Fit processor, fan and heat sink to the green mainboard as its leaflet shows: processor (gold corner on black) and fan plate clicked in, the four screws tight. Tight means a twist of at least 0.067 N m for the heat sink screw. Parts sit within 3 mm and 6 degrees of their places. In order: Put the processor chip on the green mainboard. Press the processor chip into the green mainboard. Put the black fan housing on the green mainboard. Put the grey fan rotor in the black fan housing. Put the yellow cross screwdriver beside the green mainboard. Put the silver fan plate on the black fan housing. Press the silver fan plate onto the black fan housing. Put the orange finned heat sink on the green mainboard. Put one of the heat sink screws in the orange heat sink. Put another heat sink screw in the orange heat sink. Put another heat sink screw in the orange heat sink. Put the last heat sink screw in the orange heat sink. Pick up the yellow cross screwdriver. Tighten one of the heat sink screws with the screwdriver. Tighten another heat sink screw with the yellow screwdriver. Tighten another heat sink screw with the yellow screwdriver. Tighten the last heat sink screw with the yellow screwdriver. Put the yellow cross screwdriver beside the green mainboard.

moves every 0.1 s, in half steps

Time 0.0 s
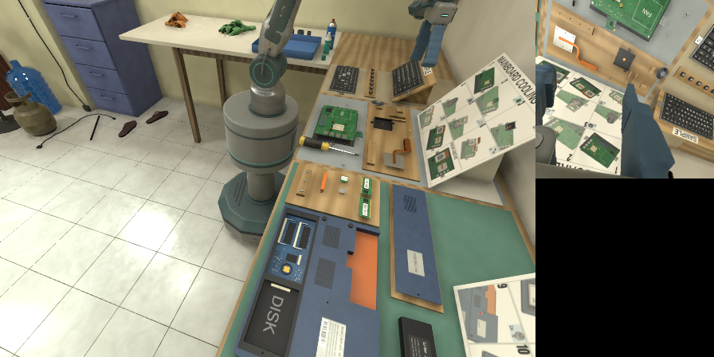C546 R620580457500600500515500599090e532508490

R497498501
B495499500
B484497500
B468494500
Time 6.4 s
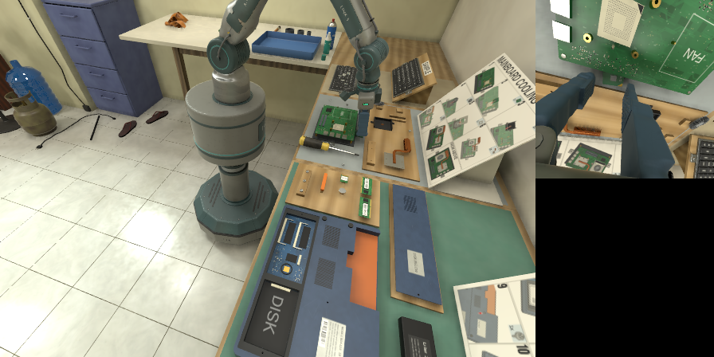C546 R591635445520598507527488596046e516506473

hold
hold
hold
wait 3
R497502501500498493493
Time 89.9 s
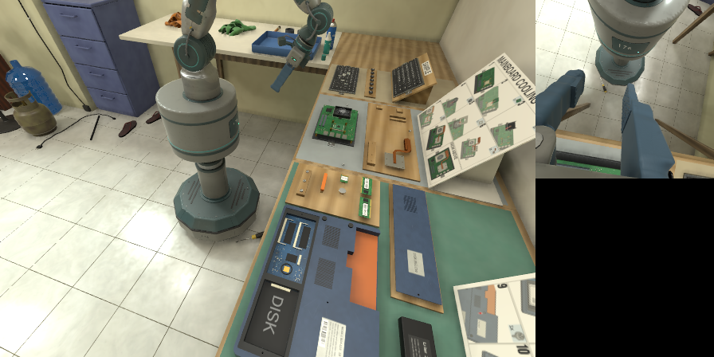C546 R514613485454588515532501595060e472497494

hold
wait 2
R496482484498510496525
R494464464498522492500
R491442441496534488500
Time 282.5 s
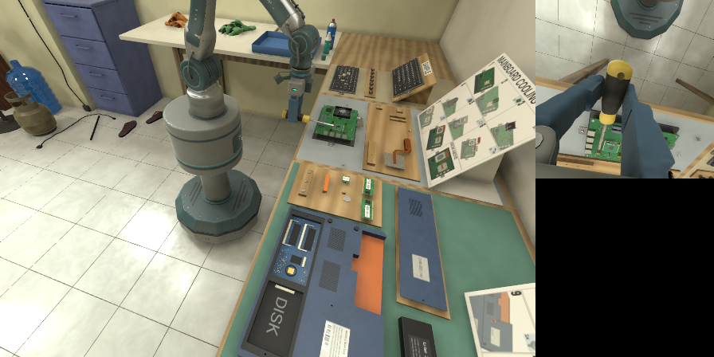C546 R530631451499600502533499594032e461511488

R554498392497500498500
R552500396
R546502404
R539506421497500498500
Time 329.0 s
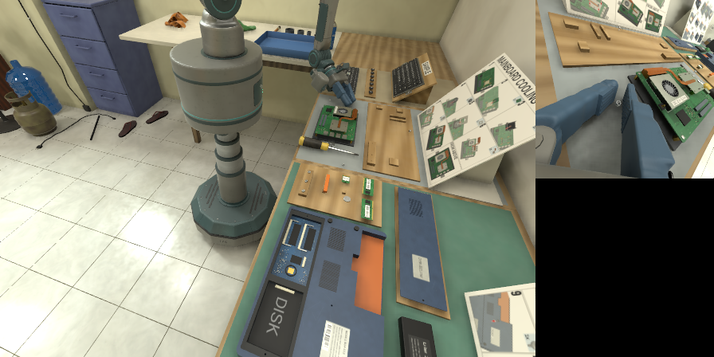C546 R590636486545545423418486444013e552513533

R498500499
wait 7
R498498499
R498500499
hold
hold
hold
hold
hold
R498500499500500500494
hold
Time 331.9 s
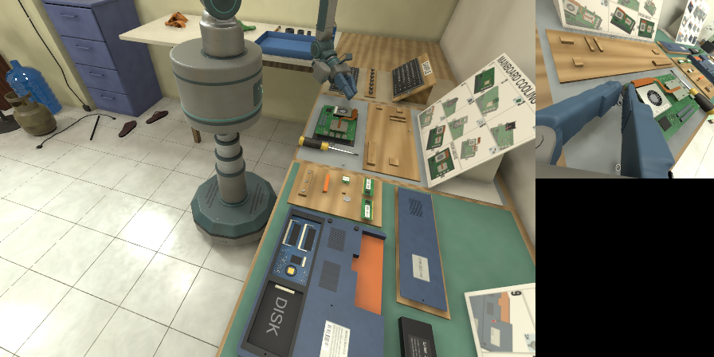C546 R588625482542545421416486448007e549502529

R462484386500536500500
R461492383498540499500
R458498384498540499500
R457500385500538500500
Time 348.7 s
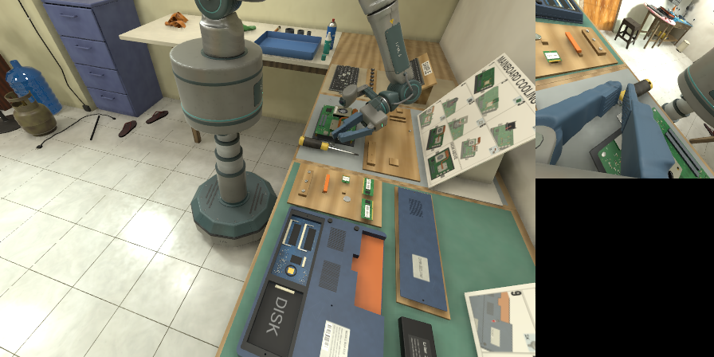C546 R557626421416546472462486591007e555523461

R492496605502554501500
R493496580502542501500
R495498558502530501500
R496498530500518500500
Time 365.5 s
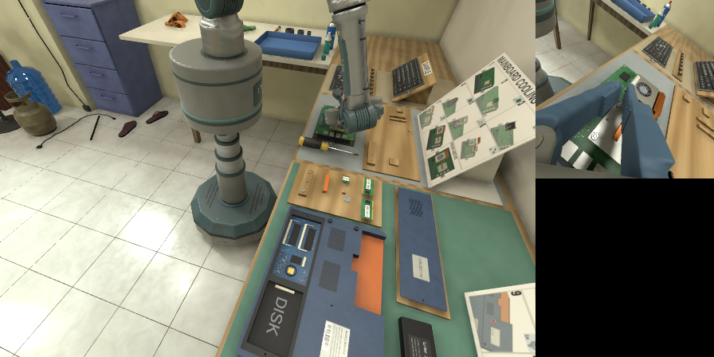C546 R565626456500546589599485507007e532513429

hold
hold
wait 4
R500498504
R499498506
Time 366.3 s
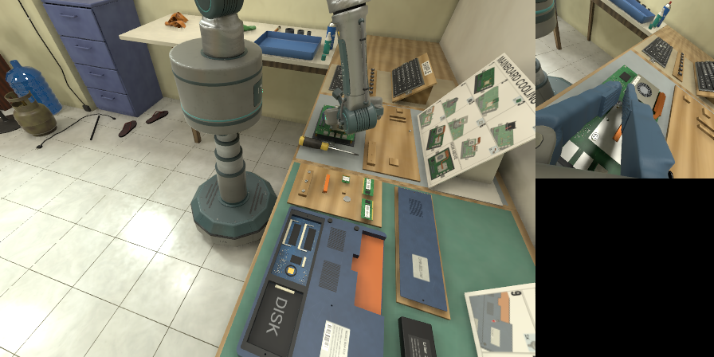C546 R565626456500545589599485507007e532513429

hold
hold
hold
R501502505499502502500
R503504507
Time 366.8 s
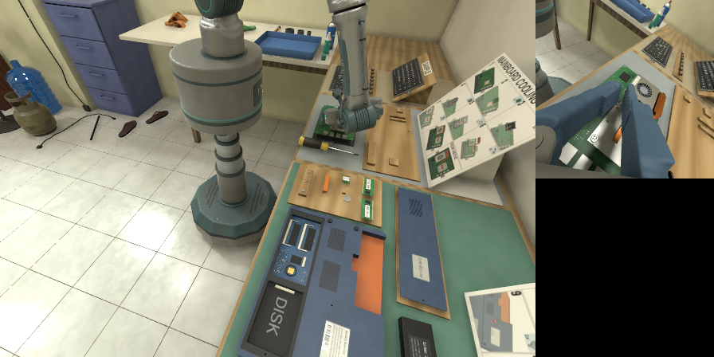C546 R565626457500546589599486507007e532513429

R500506507
R500506504
hold
hold
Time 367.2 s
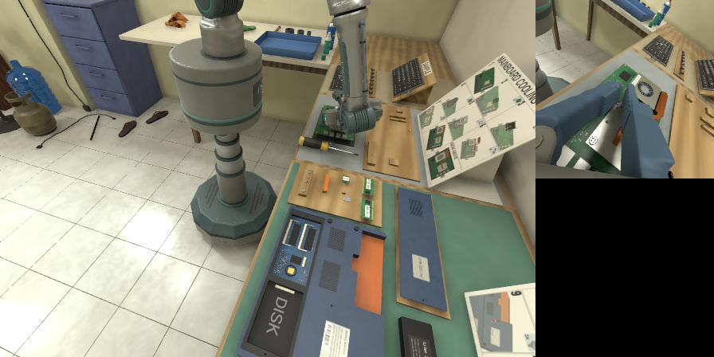C546 R565628457501546589599486507007e533514430

hold
R497500501
R497504501
R499506502
R499504502
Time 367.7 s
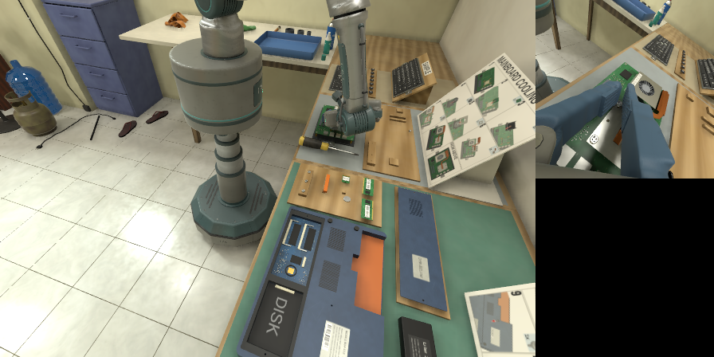C546 R565629457501546589599486507007e533515429

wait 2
R499500502
R502500501
R501500503
hold
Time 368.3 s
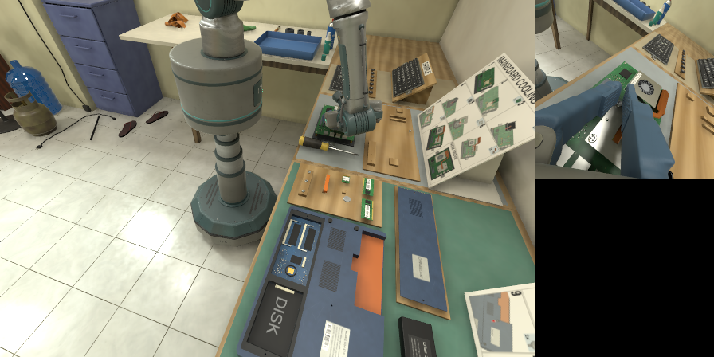C546 R566629457501546589599486507007e533515429

R495498504
hold
R495498504
R496498502
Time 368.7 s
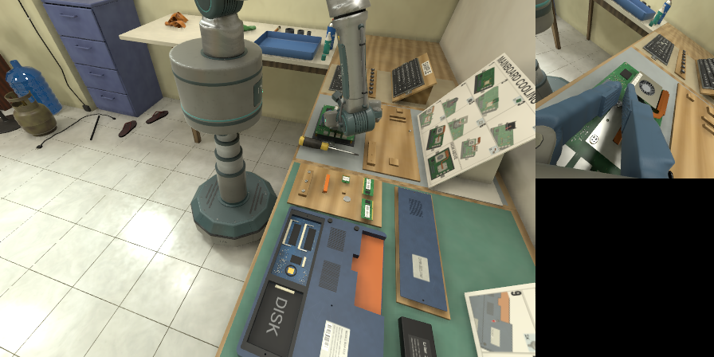C546 R565629457501546589599486507007e533515429

hold
R497498501
R498498499
hold
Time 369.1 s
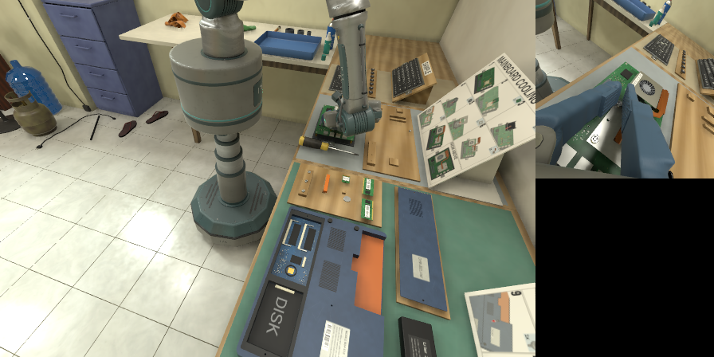C546 R565629457501546589599486507007e533515429

R500498500
hold
R502498504
hold
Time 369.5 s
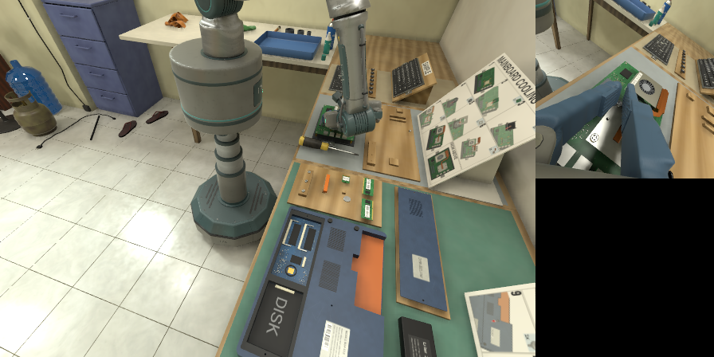C546 R566629457501546589599486507007e533515429

R500498504
R496498502
hold
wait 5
R498498503500500500505
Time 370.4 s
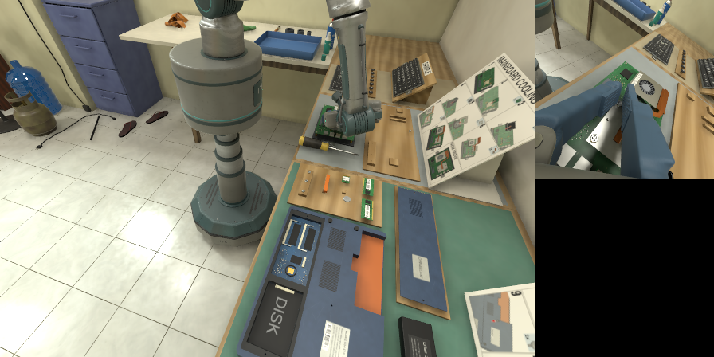C546 R565629457501546589599486507007e533515429

hold
hold
hold
hold
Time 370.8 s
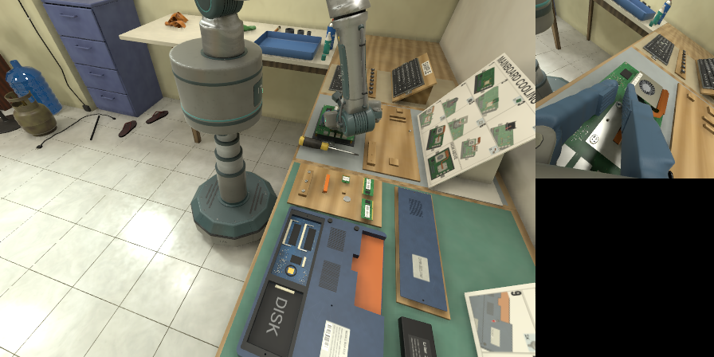C546 R565629457500546589599486507012e533515429

hold
R499492502
R502486501
R502480501
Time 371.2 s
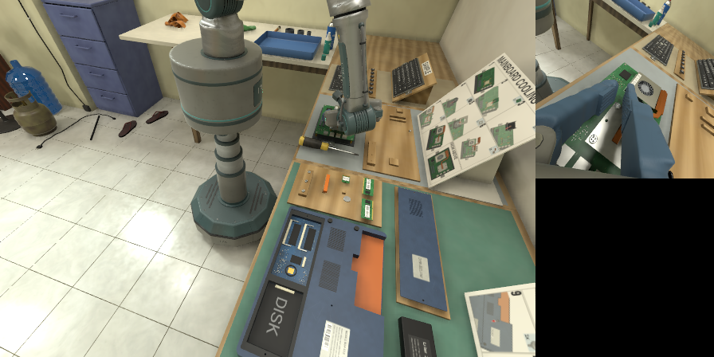C546 R566628457501546589599486507012e533514429

R501478503
hold
hold
hold
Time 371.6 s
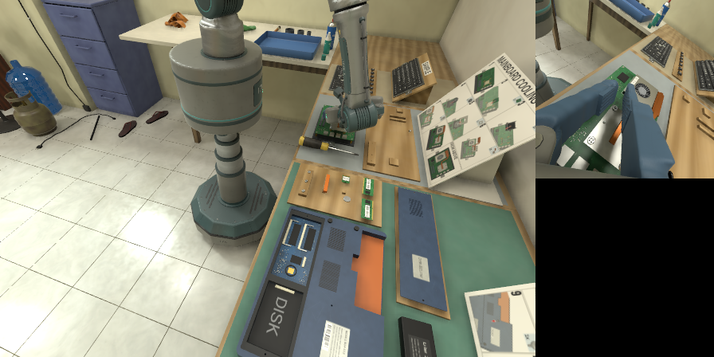C546 R566626457501546589599486507012e532512430

hold
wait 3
R509492501500504500504
R524490498500508500500
R558492493500518500500
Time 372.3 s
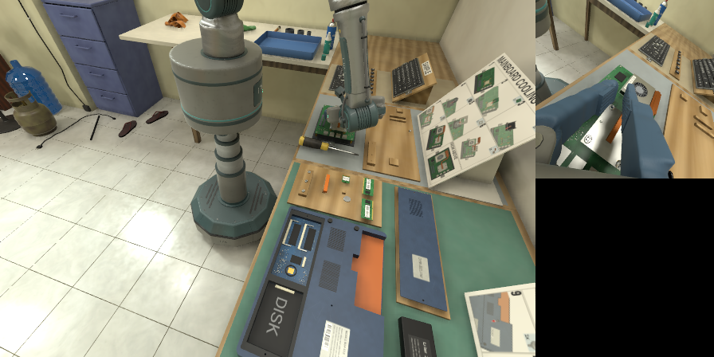C546 R568625457503546589599486504015e532512430

R589500488500526500500
R612502486500534500500
R620502484498538499500
R623502483498540499500
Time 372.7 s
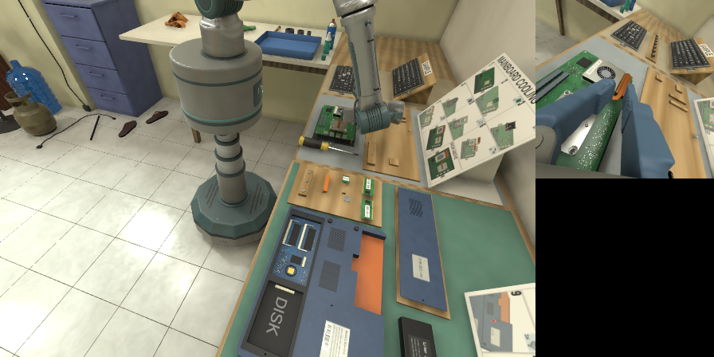C546 R588625454520546587598487484016e536516432

R624502481499540497500
R625502482499540497500
R624502481499542497500
R624500481498542499500
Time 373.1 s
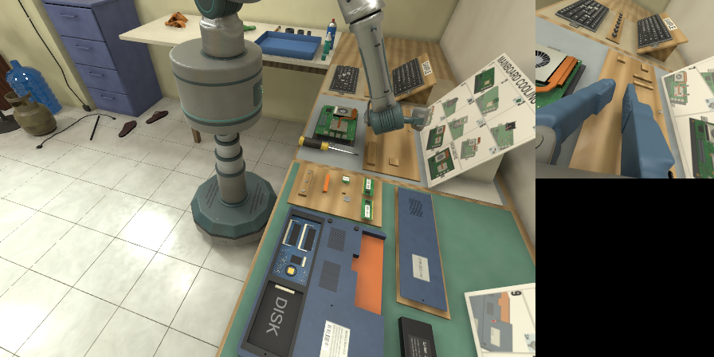C546 R613626450542546578590487459016e540521435

R619502481498540499500
R609504482498536499500
R593508486499532497500
R562514491499522497500
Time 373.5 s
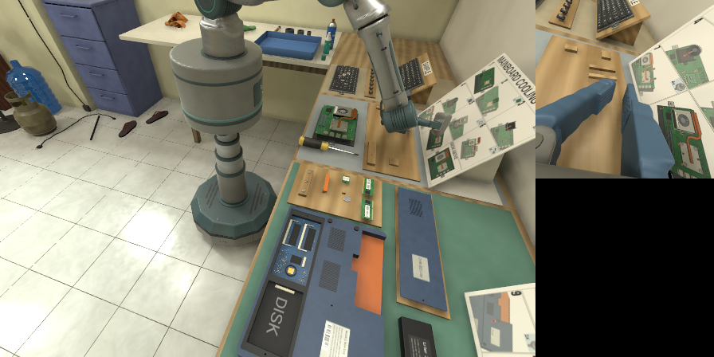C546 R635628446559546566578487439016e544527439

R533518496498512499500
R511514497498506499500
hold
hold
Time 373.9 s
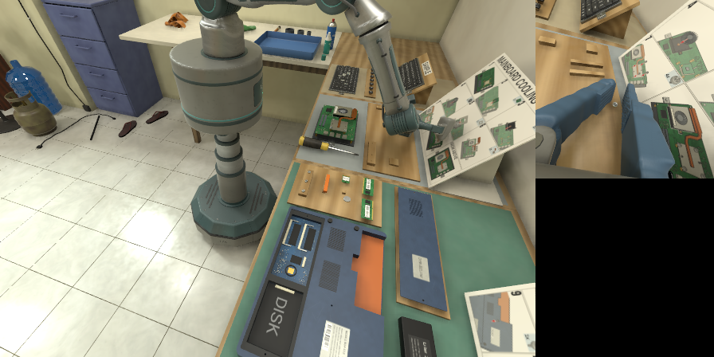C546 R639631445563546563575486435016e546530440

hold
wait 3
R499502506
R500506512
R500510512
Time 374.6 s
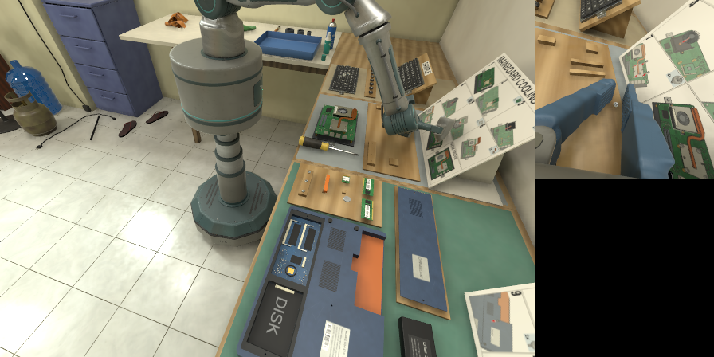C546 R639632446563546562575486435016e546530440

R499508506
hold
R499500502
hold
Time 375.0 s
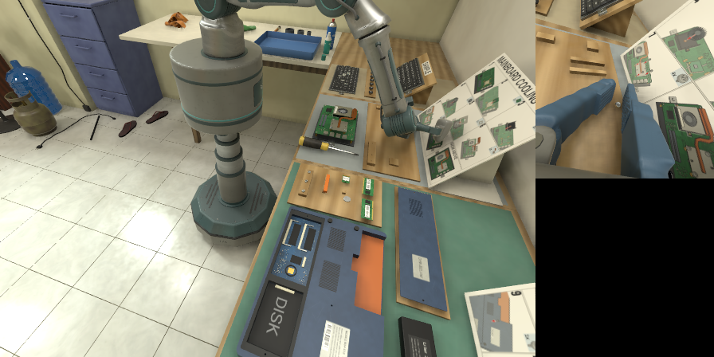C546 R639633446563546562575486435016e546532440

hold
hold
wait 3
R497498501498498499497
R497502501
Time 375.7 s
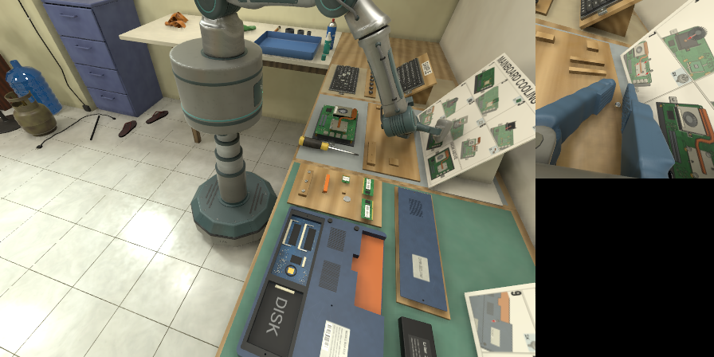C546 R640634446563546563575485435016e546532440

R497504501
R498504503
hold
hold
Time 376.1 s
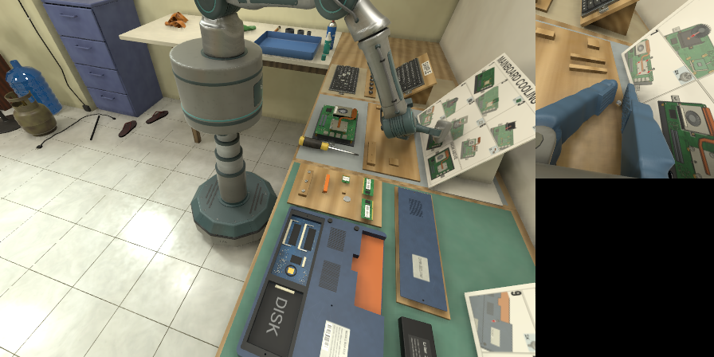C546 R639635446563546563575485436013e546533440

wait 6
R497498501500500500494
hold
hold
hold
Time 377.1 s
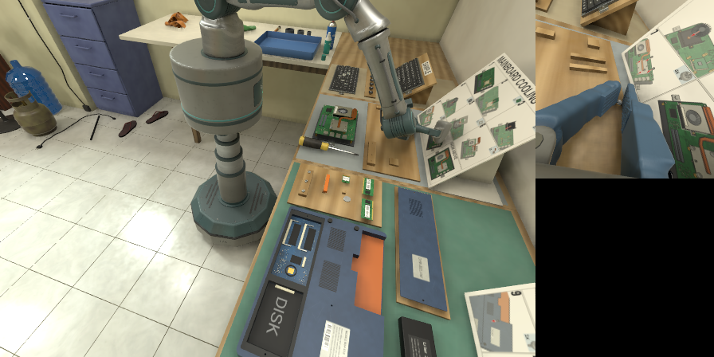C546 R639635446563546563575485436008e546533440

R498496503500500500497
hold
hold
hold
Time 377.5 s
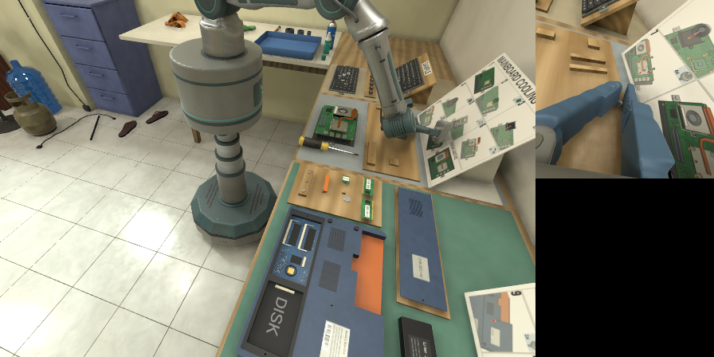C546 R639635446563546563575485436007e546533440

R499488502
R496478502498502499500
R477470503498508499500
R451468503500518500500
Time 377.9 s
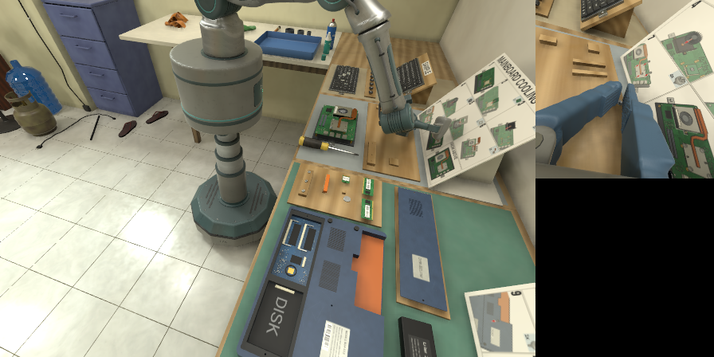C546 R637631446565546560573485433007e546528440

R423474503500528500500
R405482503500536500500
R395490504500540500500
R393492503500540500500
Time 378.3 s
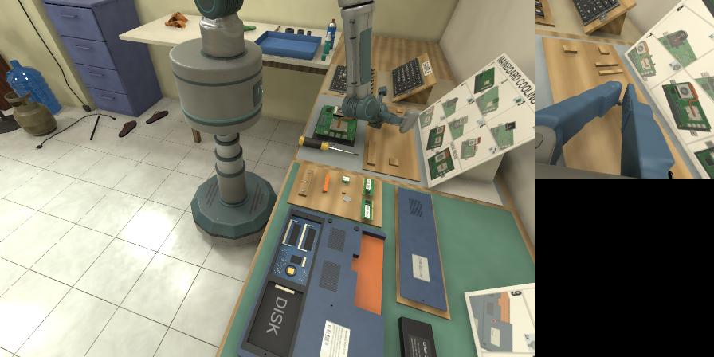C546 R618628446579546541553484417007e540511440

R393492503500540500500
R395490504500540500500
R395490504500540500500
R398490502500538500500
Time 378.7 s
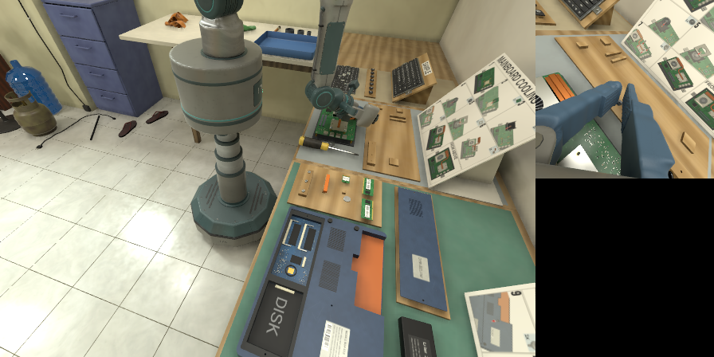C546 R597626446587546518528484405007e535503439

R408492501501534498500
R425494501501528498500
R442496503500522500500
R461496502500516500500
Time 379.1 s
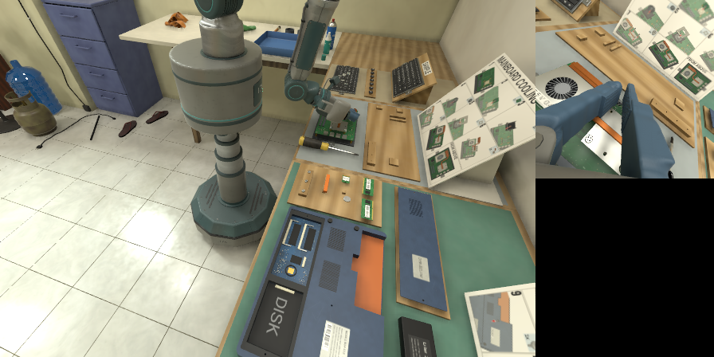C546 R583625446589546501510484402007e534502438

R480496502
hold
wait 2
R498496503
hold
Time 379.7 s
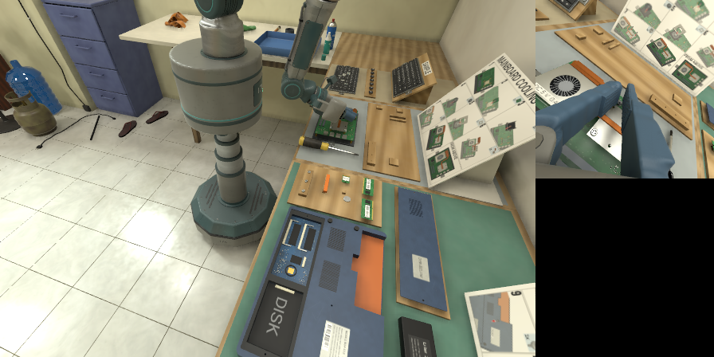C546 R581625446589546500508484401007e534502438

hold
R499498502
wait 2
R498504503501500498500
R499508506502502497500
R499512506
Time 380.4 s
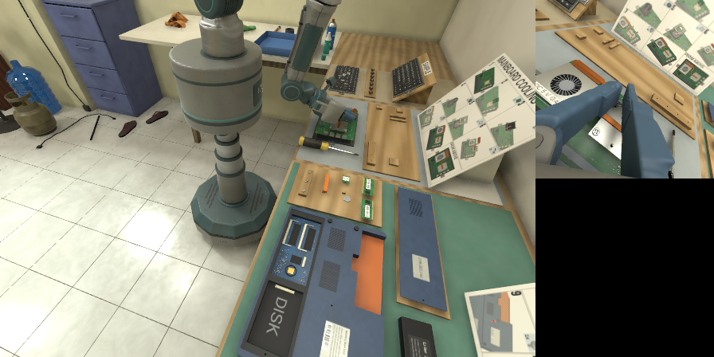C546 R581627447589545499507485401007e534504437

R500508504
hold
hold
R499498502
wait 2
R498500503
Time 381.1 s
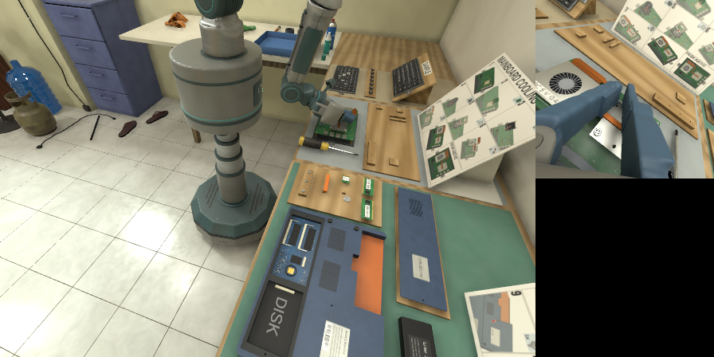C546 R581628447590545499507485401007e535506437

R498502503
R499504502
R499504502
hold
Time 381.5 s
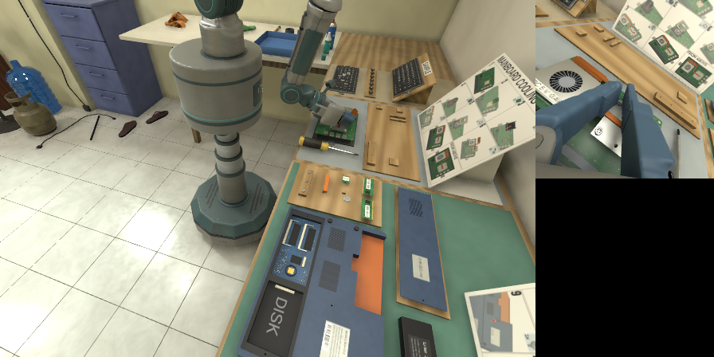C546 R581629447589545499507485401007e536507437

hold
hold
R499498502500500500505
hold
hold
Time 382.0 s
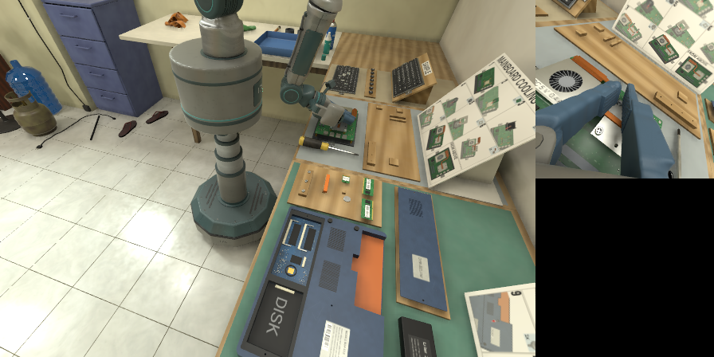C546 R581629447590545499506485401011e536507437

hold
hold
hold
R499494502
R499488502
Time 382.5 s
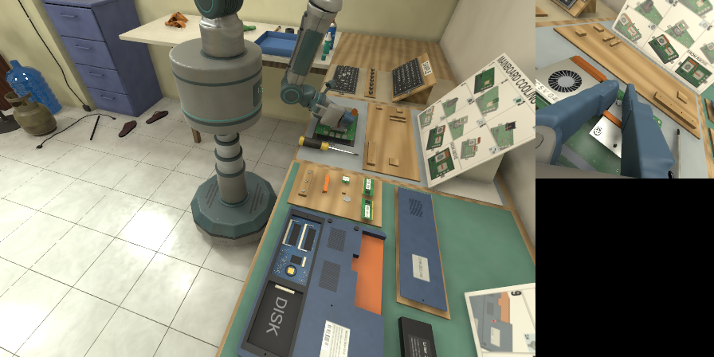C546 R581629447589545499507486401011e536507437

R497480501
R497478501
hold
R499492502
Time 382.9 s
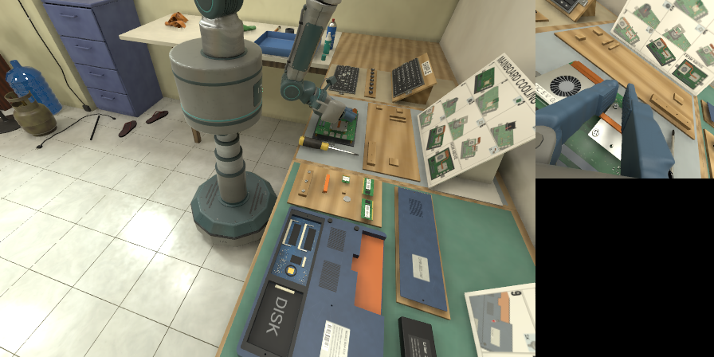C546 R581626447589545499507485401012e534504437

hold
hold
R499498502
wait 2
R496490500
R487484494500502496537
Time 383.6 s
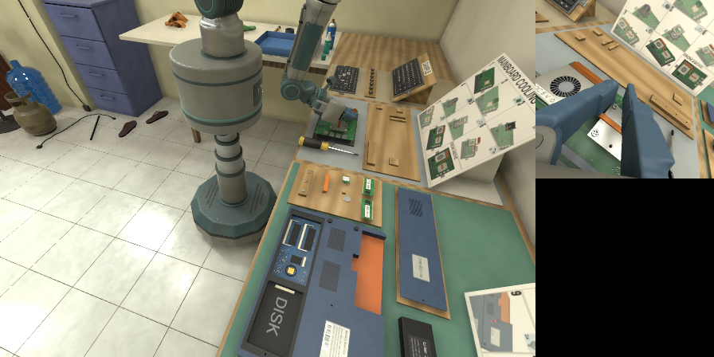C546 R581625446589545499507485401012e534503437

R462482477505508489500
R436488459508514484500
R417492445509516477500
R410492441508518472500
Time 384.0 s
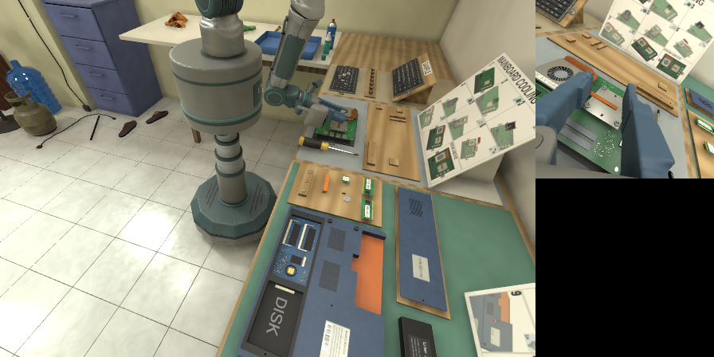C546 R568623438594534493496490401049e526508425

R405494438509520470500
R405494438507522469500
R405494438506522471500
R409498442503522472500
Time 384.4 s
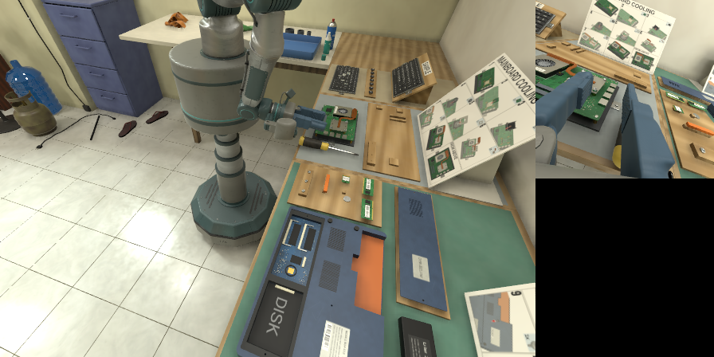C546 R550622425597516480480497402049e504524406

R422510451503518476500
R439524461502514480500
R466530479500508488500
R485530493
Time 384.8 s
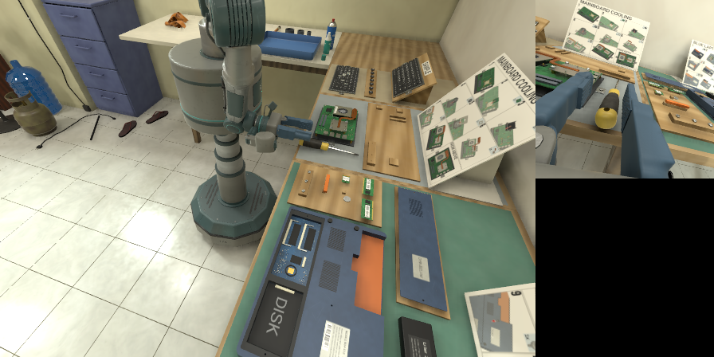C546 R539627418596505472472501404049e487538398

R499518502
hold
hold
hold
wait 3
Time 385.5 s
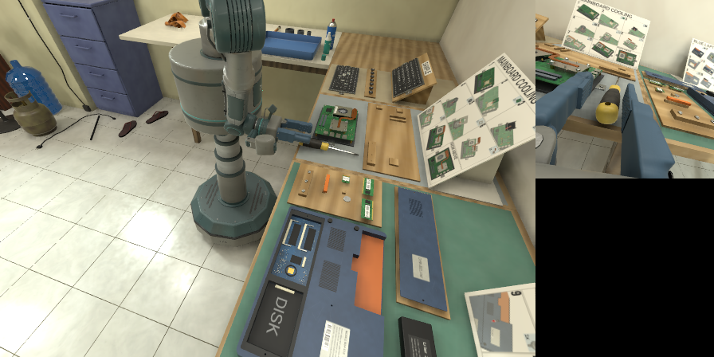C546 R539629418596505472472501404049e487540397

R504510498500502500496
R510520495500504500500
R513526494500504500500
R510520495500504500500
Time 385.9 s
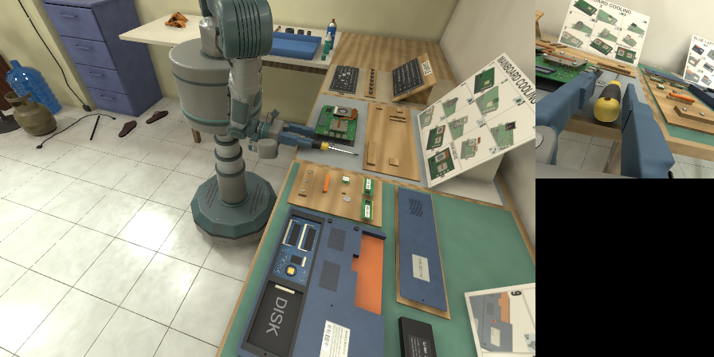C546 R542633417595505470470501405045e490544398

R507516497
R504512500
R504506505
R503504507
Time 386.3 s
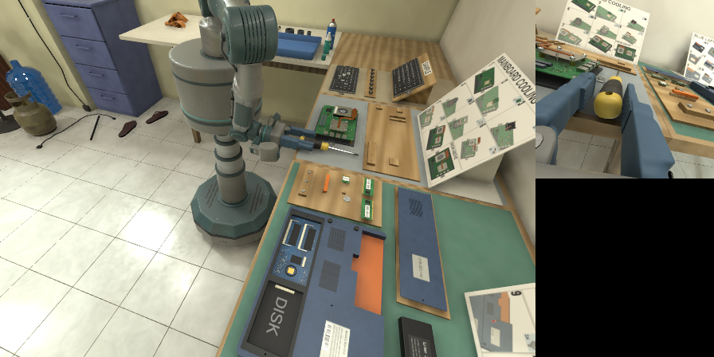C546 R543635417595505469469501405045e492547399

R503500507
hold
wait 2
R500498504500500500478
hold
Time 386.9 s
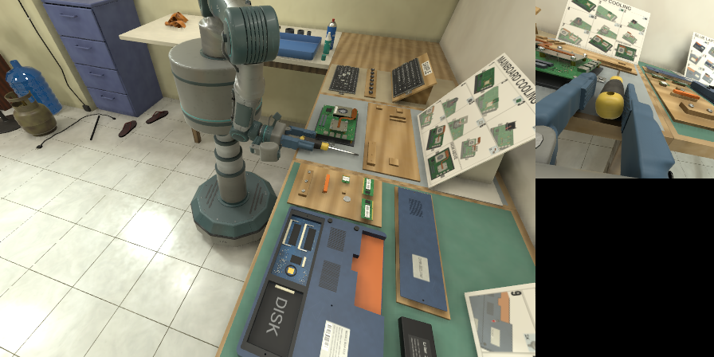C546 R543636417595505469469501405044e493547399

hold
R499498502
hold
hold
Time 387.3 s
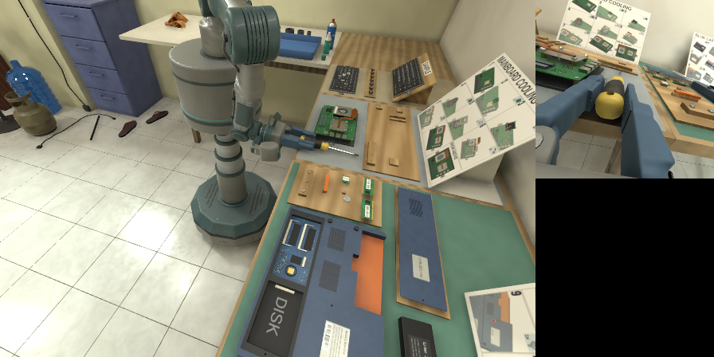C546 R543636417595505469469502405032e494547399

hold
hold
R491478504
R481458507
R475448515498498503500
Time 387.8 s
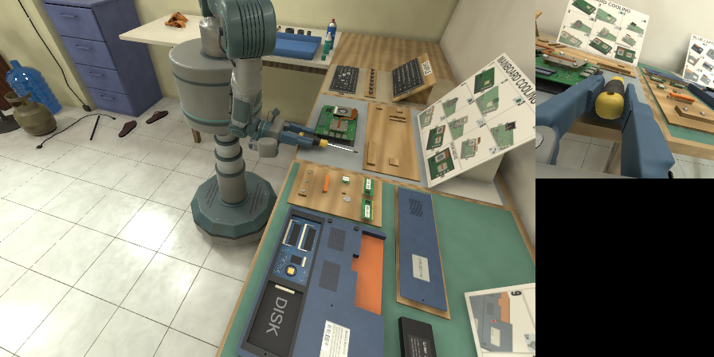C546 R541631418595506469469501405032e491544399

R474454519492494505500
R478470510475486506500
R482484499456476506500
R485492486443470505500
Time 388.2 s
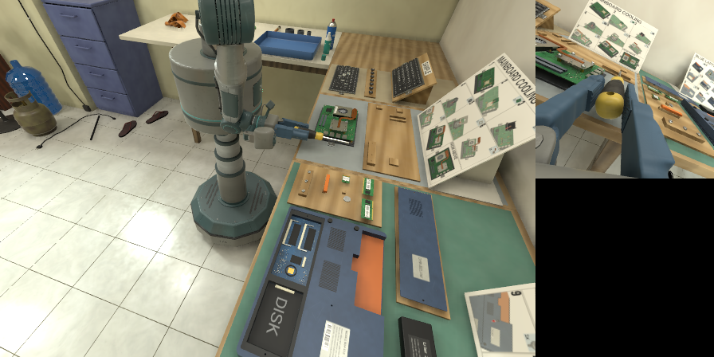C546 R537626419598505479480480404032e482537397

R484492483436468506500
R488488481429464506500
R490482478422460504500
R494478475418456504500
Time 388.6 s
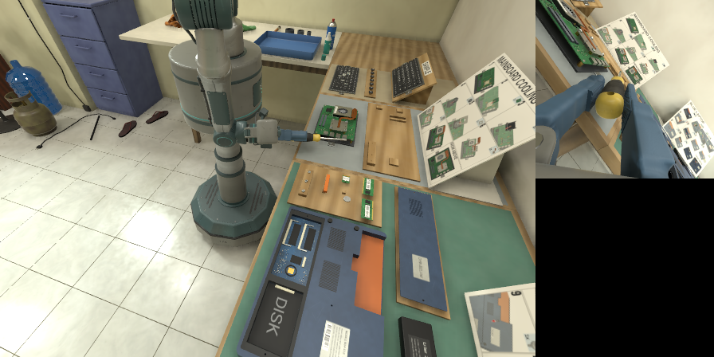C546 R535624415600504502504435424032e472530396

R497474475414454504500
R503466476409450503500
R509458477407446502500
R514454481406440501500
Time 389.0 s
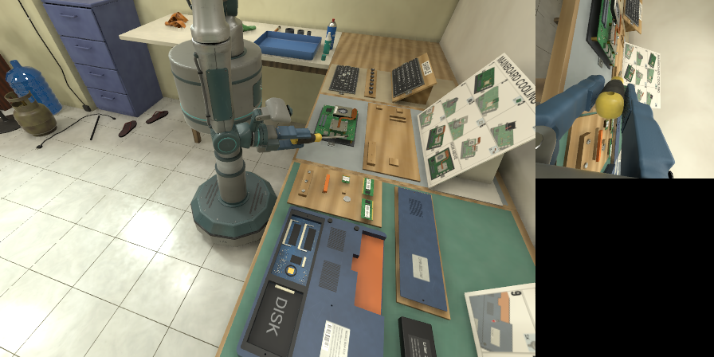C546 R536617410593518531524405482032e473514400

R519450484404436500500
R524448491403432498500
R527446498407428495500
R530446504411424493500
